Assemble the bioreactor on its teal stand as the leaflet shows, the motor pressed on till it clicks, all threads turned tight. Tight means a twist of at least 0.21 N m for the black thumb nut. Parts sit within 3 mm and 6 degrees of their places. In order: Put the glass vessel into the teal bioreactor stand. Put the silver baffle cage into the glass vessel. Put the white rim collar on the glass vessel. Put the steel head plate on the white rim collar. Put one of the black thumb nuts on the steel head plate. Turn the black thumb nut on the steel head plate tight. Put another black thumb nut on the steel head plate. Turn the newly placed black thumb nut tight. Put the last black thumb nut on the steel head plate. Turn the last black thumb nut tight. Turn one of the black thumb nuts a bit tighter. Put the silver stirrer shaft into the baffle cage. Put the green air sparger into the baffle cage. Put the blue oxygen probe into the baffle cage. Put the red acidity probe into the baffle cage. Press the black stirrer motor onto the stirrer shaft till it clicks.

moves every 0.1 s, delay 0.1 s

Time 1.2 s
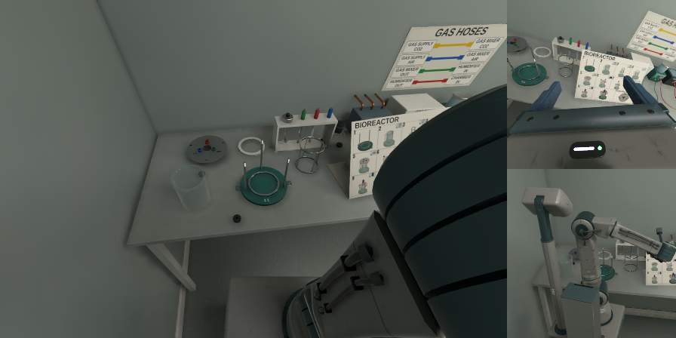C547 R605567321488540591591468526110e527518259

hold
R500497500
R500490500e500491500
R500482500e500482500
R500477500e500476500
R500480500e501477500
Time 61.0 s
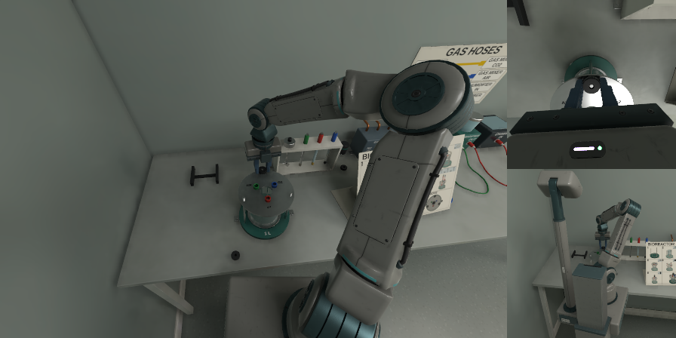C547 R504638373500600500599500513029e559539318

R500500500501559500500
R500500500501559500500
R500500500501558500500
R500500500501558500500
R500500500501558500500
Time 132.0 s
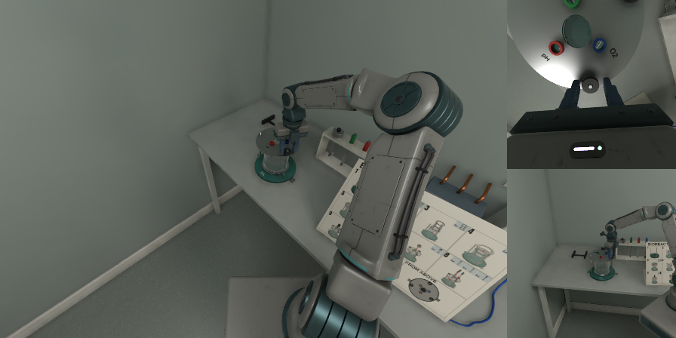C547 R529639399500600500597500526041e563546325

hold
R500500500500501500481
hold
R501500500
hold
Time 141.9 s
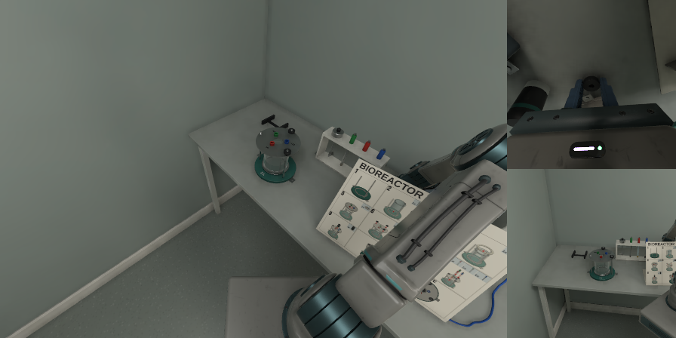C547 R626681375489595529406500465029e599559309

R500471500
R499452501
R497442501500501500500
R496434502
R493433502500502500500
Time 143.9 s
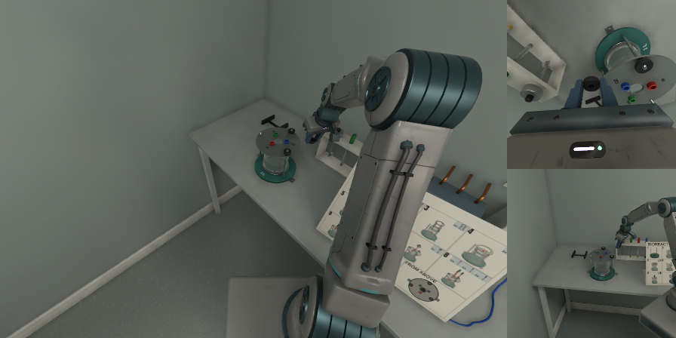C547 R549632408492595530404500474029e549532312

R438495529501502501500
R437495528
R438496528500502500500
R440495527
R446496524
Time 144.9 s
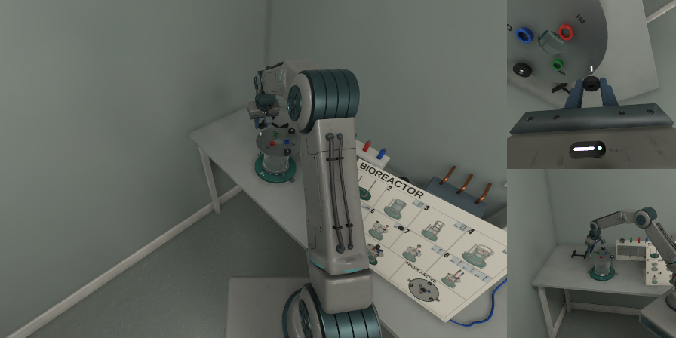C547 R503631428493595530403500478029e525545329

hold
R501507499
R501514499
R501517499
R500513500
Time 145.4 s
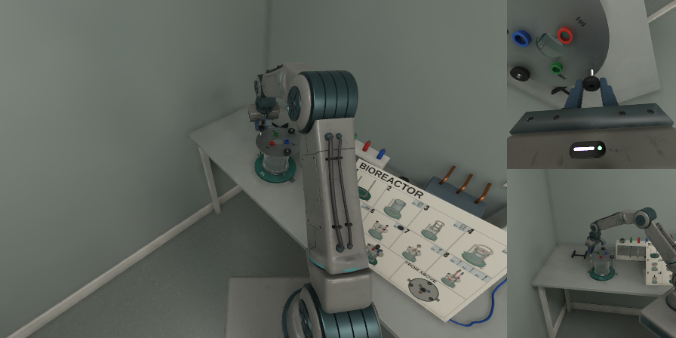C547 R503636428493595530403500478029e525546330

R500507500
hold
hold
R500498500
R500490500
R500489500
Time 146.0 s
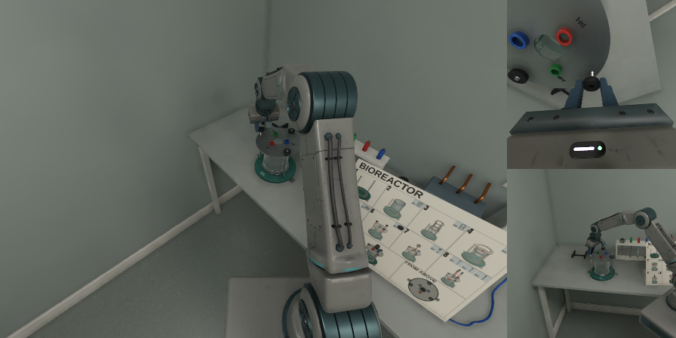C547 R503635428493595530403500478029e525545329

R500492499
hold
hold
hold
R500505499
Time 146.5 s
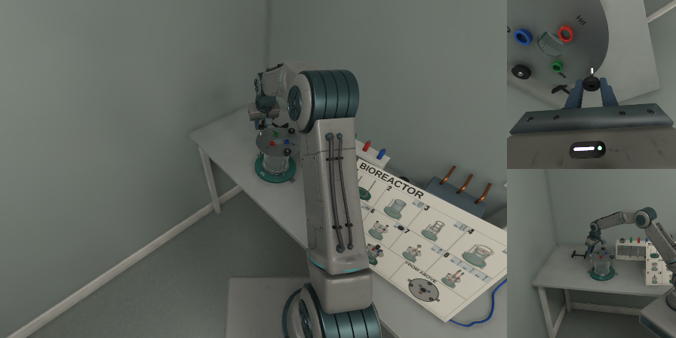C547 R503633428493595530403500478029e526545329

R500510499
R500512499
R500509500
R500505500
hold
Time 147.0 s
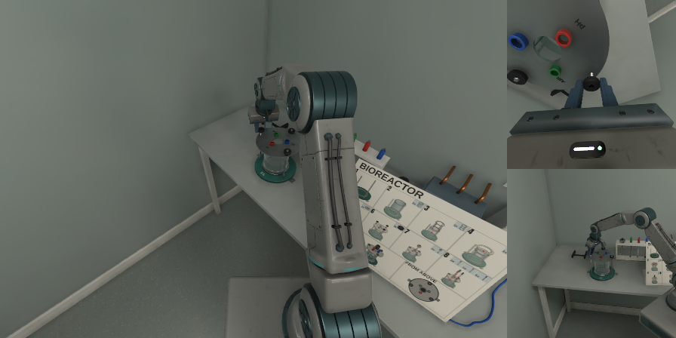C547 R503637427493595530403500478029e525546330

R500500500
hold
hold
R500504500
R500507500
R500507500
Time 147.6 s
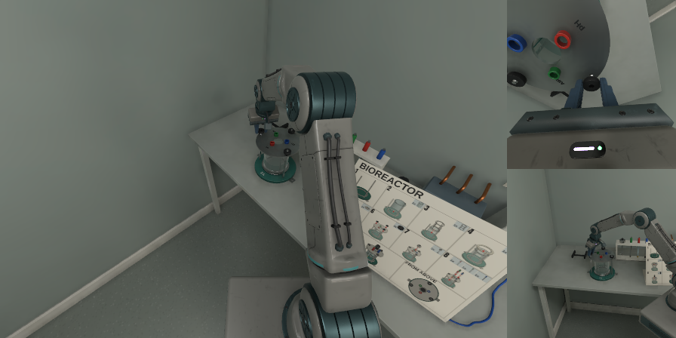C547 R503639427493595530403500478029e525546331

hold
hold
hold
R501501500500500500513
hold
hold
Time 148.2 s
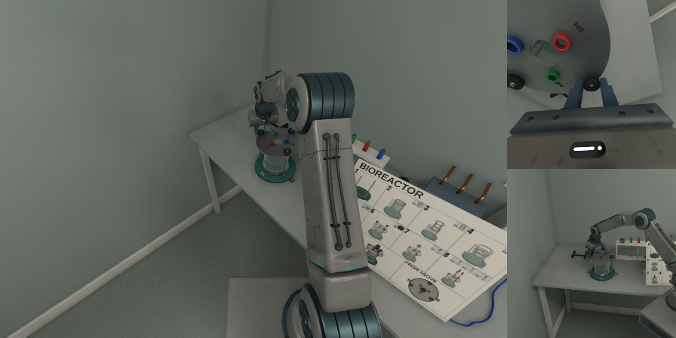C547 R503639427493595530403500478042e525546331

hold
R499498500500498500500
R500493500499490497500
R500487500499479493500
R500484500498465489500
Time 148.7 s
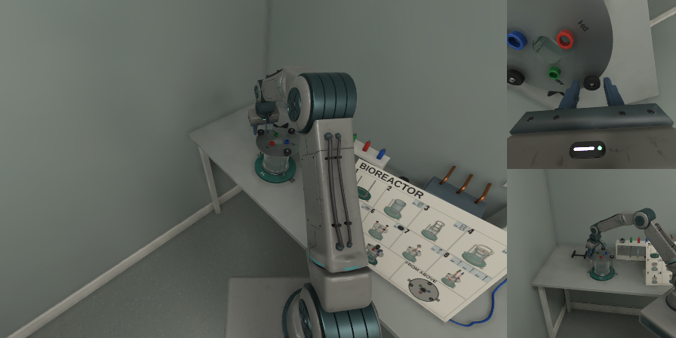C547 R503638427493595529405503469042e526546331

R499484500498456487500
R500489500497450486500
R500495500497447486500
R500499500496446487500
R500500499496446488500
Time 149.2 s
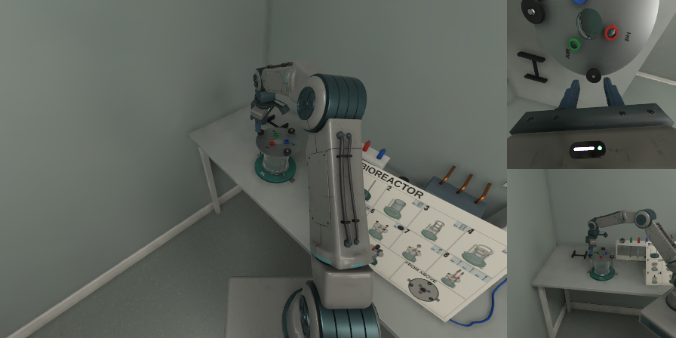C547 R503632427494598520467517407042e532550335

R500500499497446489500
R500500499497446490500
R500500500496446491500
R501501500495445492500
R500501500495445493500
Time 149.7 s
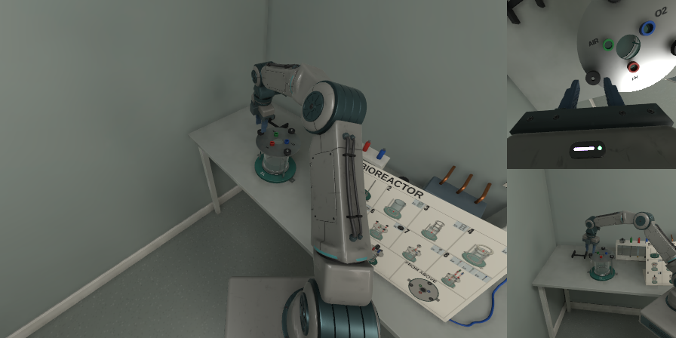C547 R503632427497599510558510419042e536557340

R500500500496445494500
R500500500496448495500
R500500500495452497500
R500500500496461498500
R500500500497472498500
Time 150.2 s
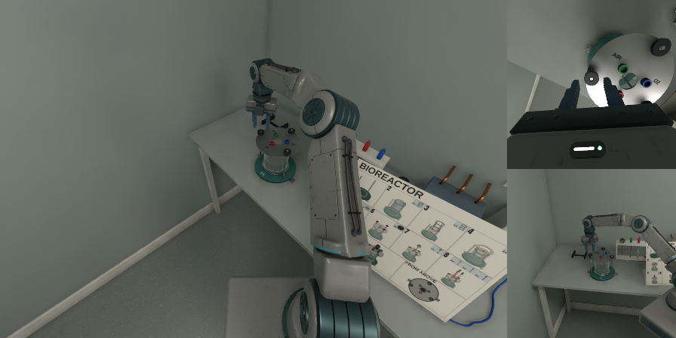C547 R503632427499600501599501490042e537564345

R500500499499485499500
hold
R500500500500499500500
hold
hold
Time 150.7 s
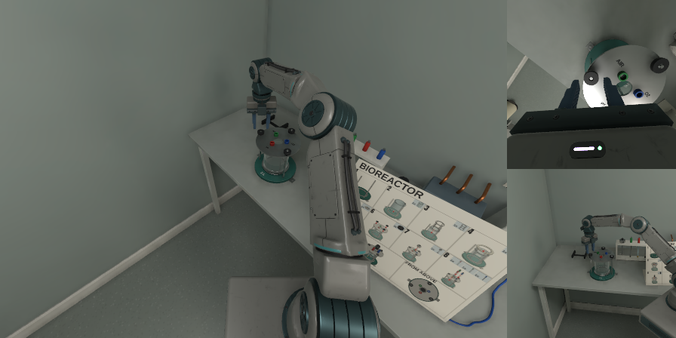C547 R503632427500600500600500504042e537565346

R500508500
R501515500
R501519500
R500516500
R500509500
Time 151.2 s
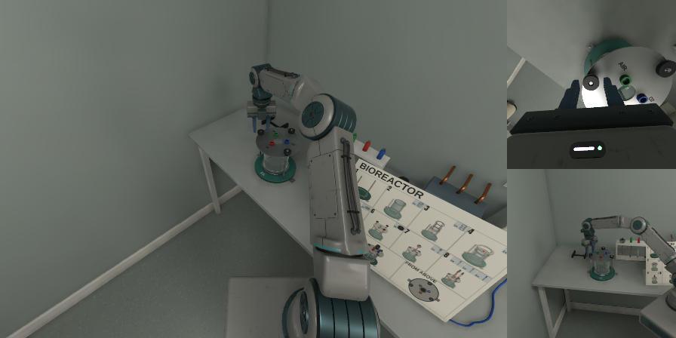C547 R503638427500600500600500503042e537567346

hold
hold
R500500499500500500480
hold
R500500500
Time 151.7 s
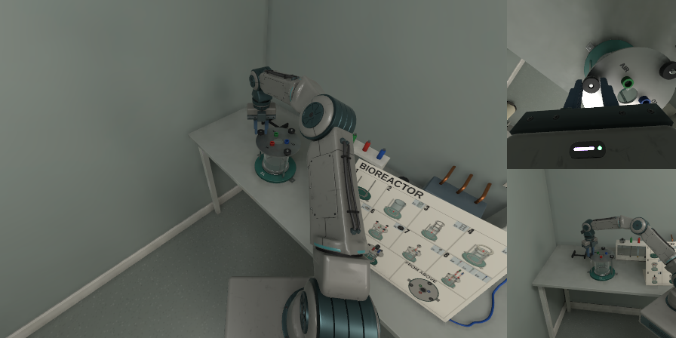C547 R503639427500600500600500503029e537567346

hold
R501500500500512500500
R501500500500533500492
R501500500501551500500
R501500500501558500500
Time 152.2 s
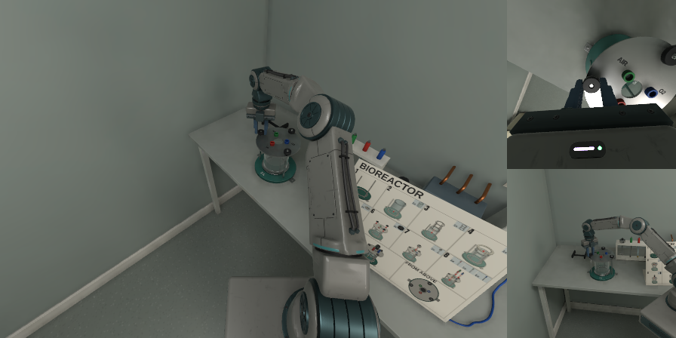C547 R503639427500600500594500466029e535566346

R501500500501558500500e494496498
R501500500501558501500
R501500500501558501500
R501500500501558500500
R501499500501558500500
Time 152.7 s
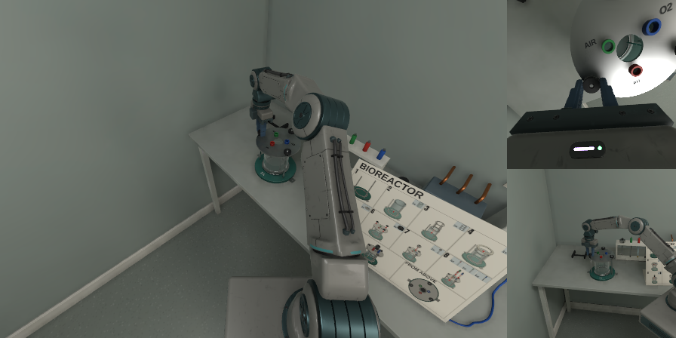C547 R503640427500600499522499402029e532564345

R501499500501559500500
R501499500502559500500
R501499500502558500500
R501499500501558500500
R501499500501558500500
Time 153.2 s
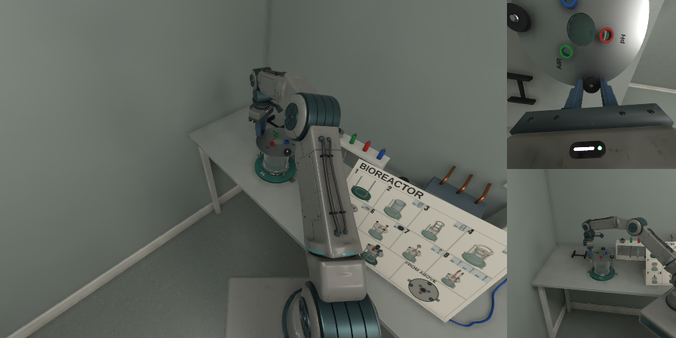C547 R503640427500600500437499422029e528563344

R502499500501558500500
R502499500501558500500
R502499500501559500500
R502499500501559500500
R502499500501558500500
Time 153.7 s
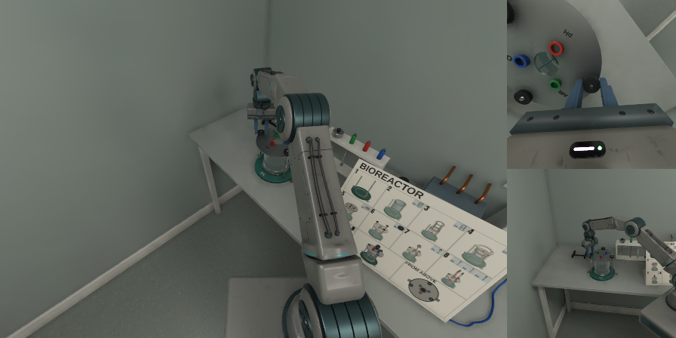C547 R503640427499600500402499521029e521562342

R502499500501558500500
R502499500500558500500
R502499500500559500500
R502498500501558500500
R502498500501558500500
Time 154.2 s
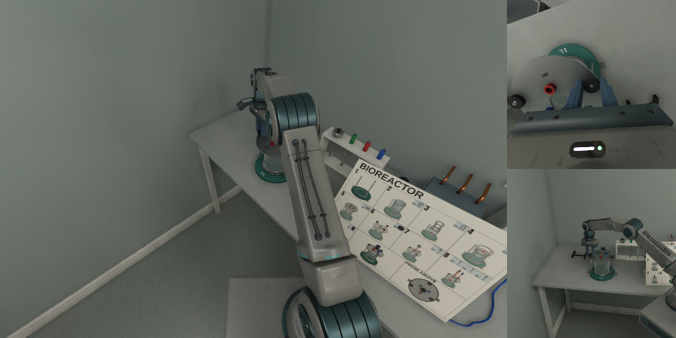C547 R503640427500600499465500594029e516562341

R502498500501558500500
R502498500501559500500
R502498500501559500500
R502498500501558500500
R502498500501558500500
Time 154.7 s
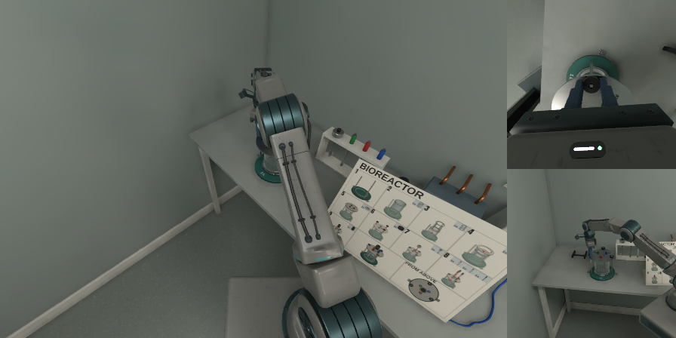C547 R503640427499600499560501580029e511563340

R502498500501558499500
R502498500501551499500
R502498500501538499500
R502498500501523499500
R502498500501511499500
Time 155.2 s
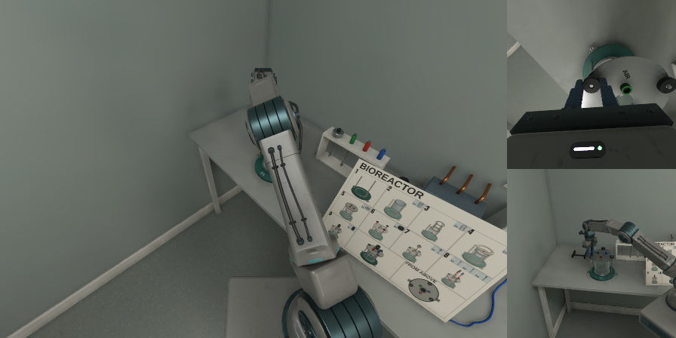C547 R503640427499600500598501519029e507564340

hold
hold
R502498500500499499513
hold
hold
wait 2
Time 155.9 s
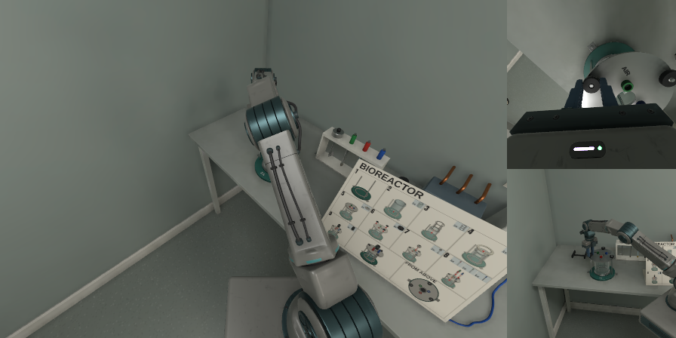C547 R503640427500600500599500514029e506565340

hold
hold
hold
R499500500500496500500
R499500500500477500500
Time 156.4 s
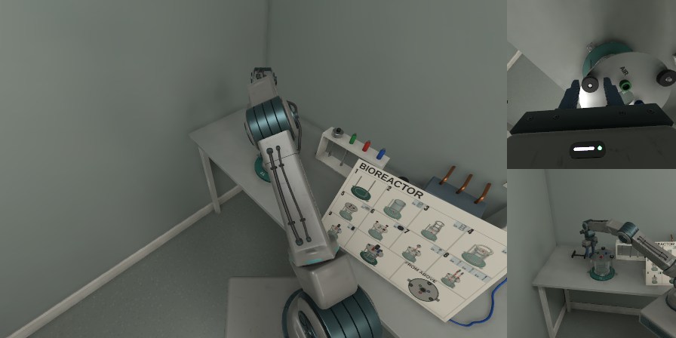C547 R503640427500600500599500516042e506564340

R500500500500455500500
R500500500499442500500
R500500499499440500500
R500500500500440500500
R500500500500439500500
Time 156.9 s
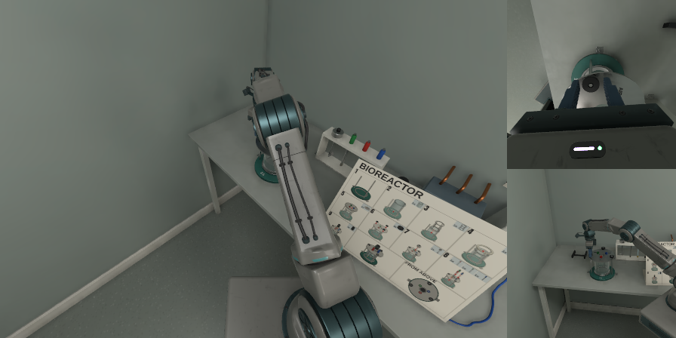C547 R503640427500600500549500587042e511563340

R500500500500439499500
R501500500499440499500
R500500500499440499500
R501500500499440500500
R500500500499439500500
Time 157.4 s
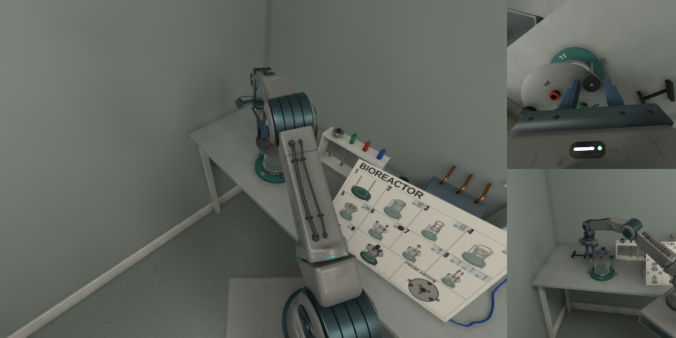C547 R503640427500600500449500586042e516562341

R501500500499439500500
R500500500500439500500
R500500500500440500500
R500499499500440499500
R500500499499440499500
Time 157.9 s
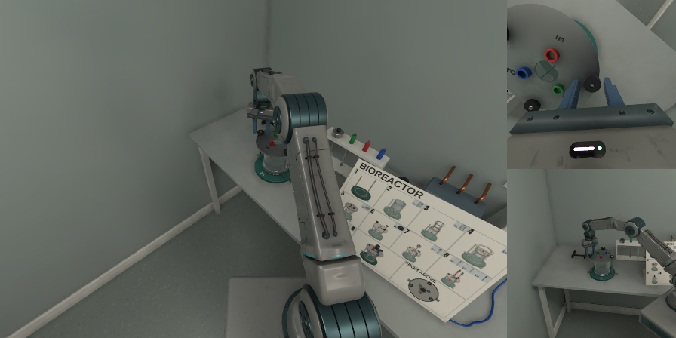C547 R504640427500600500400500500042e522561342

R500500500499439499500
R500501500499439500500
R500500500499440500500
R500500500499440500500
R500500500500440499500
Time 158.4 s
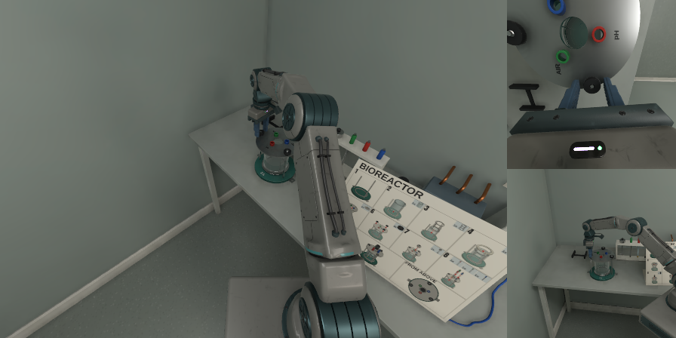C547 R503640427500600500450500413042e527563344

R500501500500439499500e514504503
R500500500499439499500
R500500500499439500500
R500500500499440500500
R500500499499440500500
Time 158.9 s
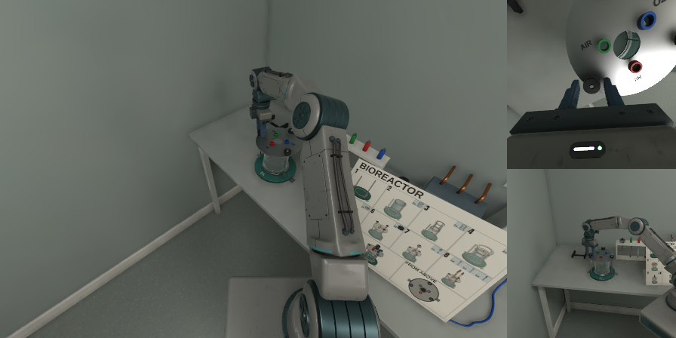C547 R504639427500600500550500413042e533565345

R500500500499440499500
R500501500500441500500
R500500500500450500500
R500499500500463500500
R500500500500480500500
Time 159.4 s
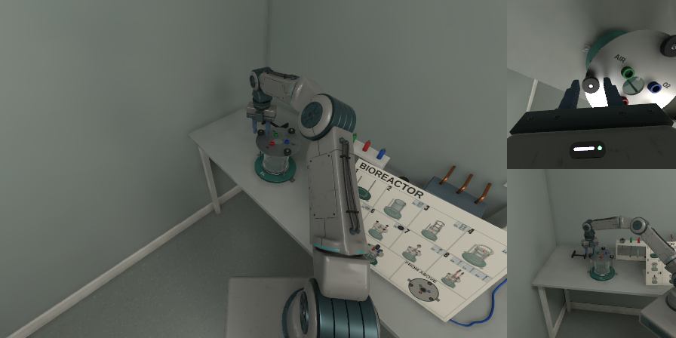C547 R504639427500600500599500485042e537567346

R499500500500492500500
hold
R500500500500500500480
hold
hold
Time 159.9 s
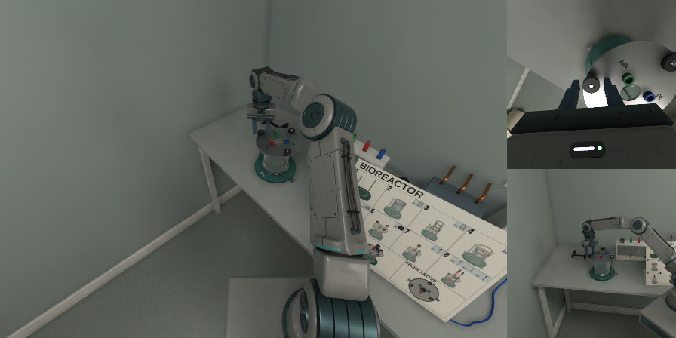C547 R503639427500600500600500492029e538567346

hold
R501500500500504500500
R501500500500524500492
R501500500500545500500
R501500500501558500500
R501499500501560500500
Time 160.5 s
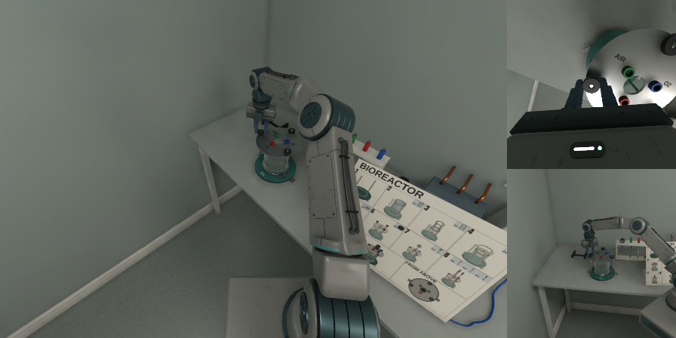C547 R503640427500600500589500454028e535566346

R501499500501561501500
R501499500501561501500
R501499500501561500500
R501499500501560500500
R501499500501560500500
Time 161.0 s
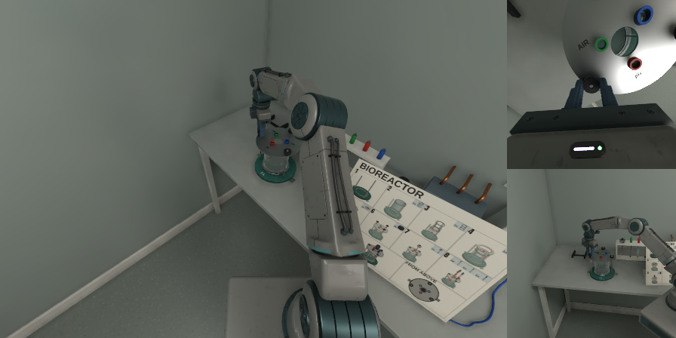C547 R503640427500600499504499400028e530564344

R501499500501561500500
R501499500501561500500
R501499500501561500500
R501499500501560499500
R501499500501560499500
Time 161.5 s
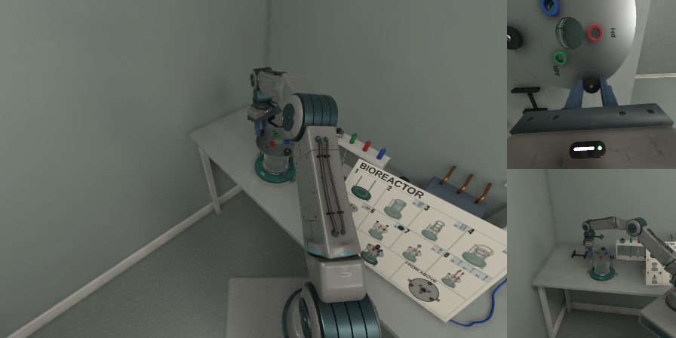C547 R503640427499600499416499446028e524562343

R502499500501561499500
R502498500501561499500
R502498500501561500500
R502498500501560500500
R502498500501560500500
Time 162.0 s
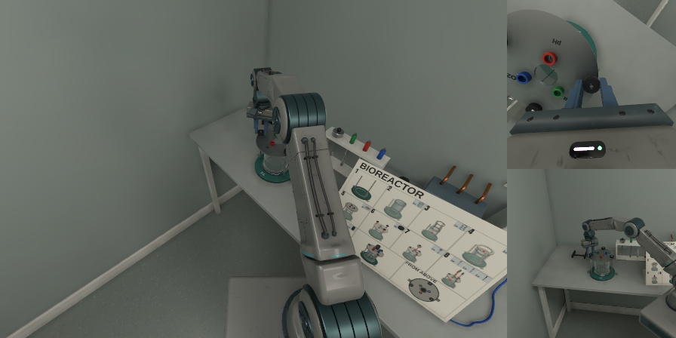C547 R503640427499600500411500545028e519562342

R502498500501561500500
R502498500501561500500
R502498500501561500500
R502498500501561500500
R502498500501561499500
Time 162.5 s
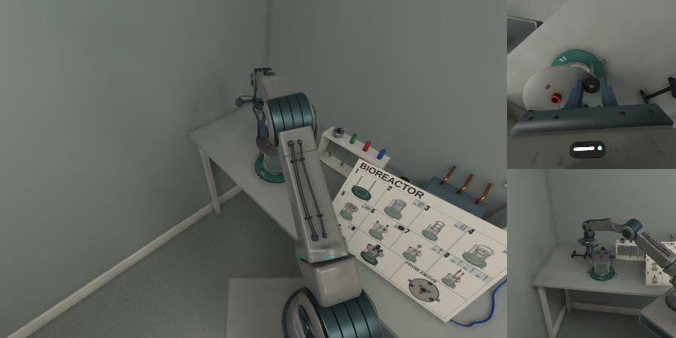C547 R503640427499600499494501600028e513563341

R502498500501560499500
R502498500501560499500
R502498500501561500500e493500498
R502498500501559500500
R502498500501549499500
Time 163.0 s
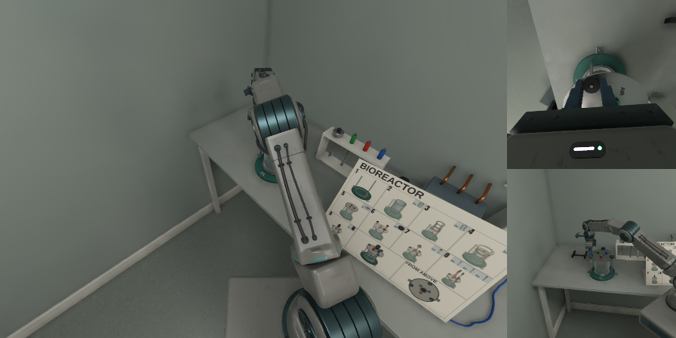C547 R503640427499600499583501555028e509564340

R502497500501537499500
R502497500501521499500
hold
hold
R502497500500500499500
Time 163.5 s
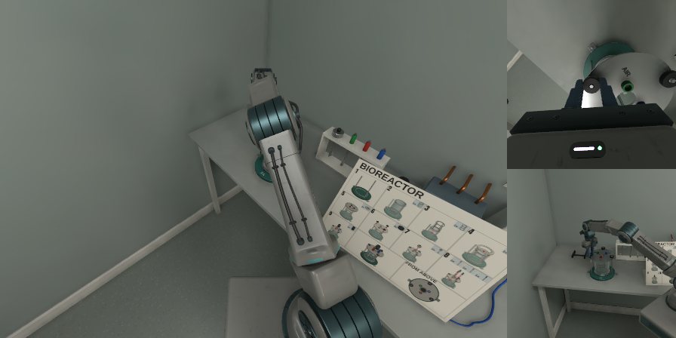C547 R503640427500600500599500514028e507564340

hold
hold
R502497500500499499513
hold
hold
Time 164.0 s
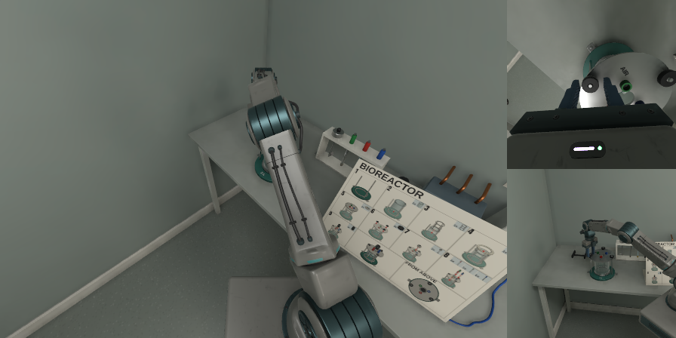C547 R504639427500600500599500514041e507564340

hold
R498501499500487500500
R499501499500465500500
R500500500500447500500
R500500500499441500500
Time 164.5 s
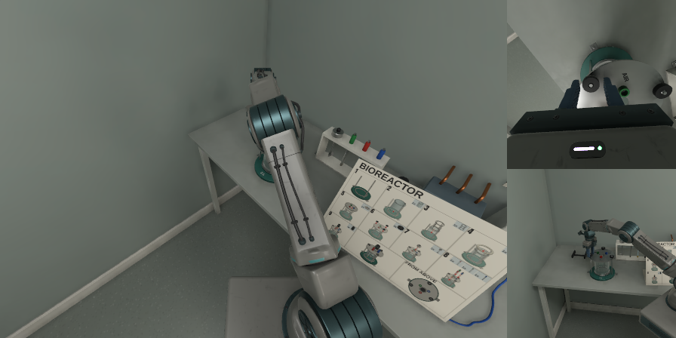C547 R503640427500600500586500552041e509563340

R500500500499440500500
R500500500500439499500
R500500500500439500500
R500500500499440500500
R501500500499440500500
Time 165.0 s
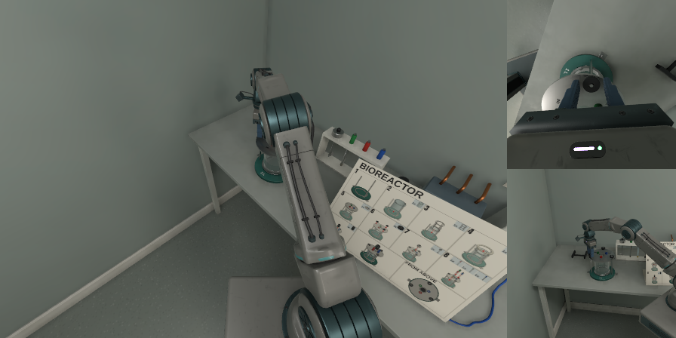C547 R503640427500600500499500600041e514562341

R501500500500440499500
R501499500500439499500
R500500500499439499500
R501500500499440500500
R500501499499440500500
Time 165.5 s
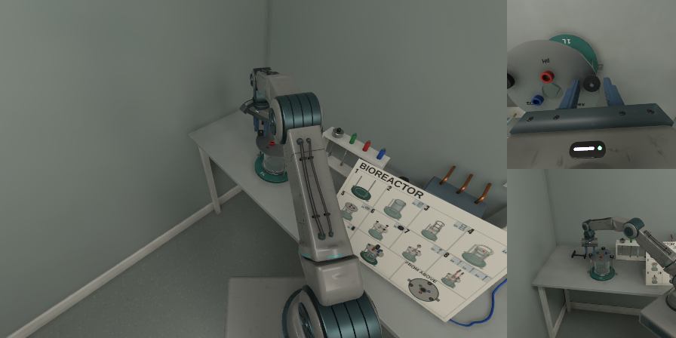C547 R503640427500600500413500549041e520562342

R500499499499440500500
R500500500499439499500
R500500501499439500500
R500500500500439500500
R500500500500440500500
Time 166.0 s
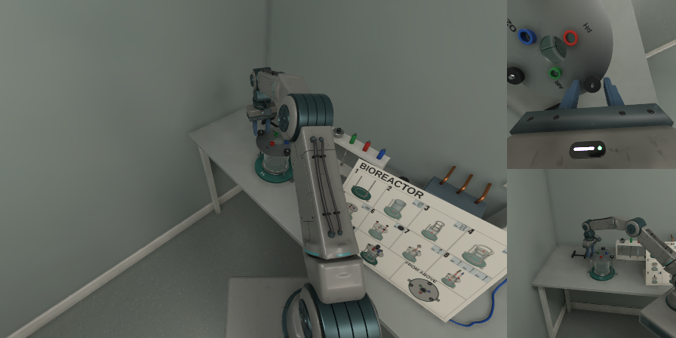C547 R503640427500600500414500450041e525562343

R500500500500440499500
R500501500499440499500
R500501500499439499500
R500500500499439500500
R500500500499439500500
